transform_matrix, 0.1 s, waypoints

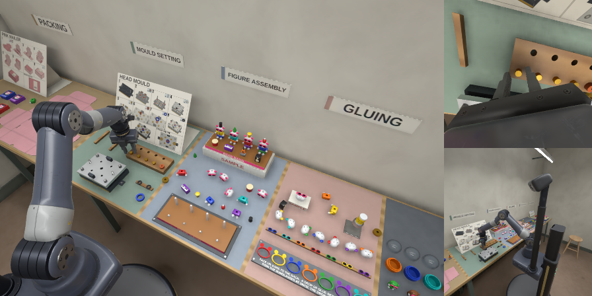R 575 206 843, 0 -1 -100, 48 -88 1, 33. Base. Camera 48 -525 1736, 61 29 -74, 43 -90 0
matrix: 0.880 0.475 0.000 0.575 0.475 -0.880 -0.006 0.206 -0.003 0.006 -1.000 0.843; gripper: 0.033
base: 0.000 0.000 0.000

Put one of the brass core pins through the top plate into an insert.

matrix: 0.877 0.481 0.000 0.575 0.481 -0.877 -0.007 0.206 -0.003 0.007 -1.000 0.839
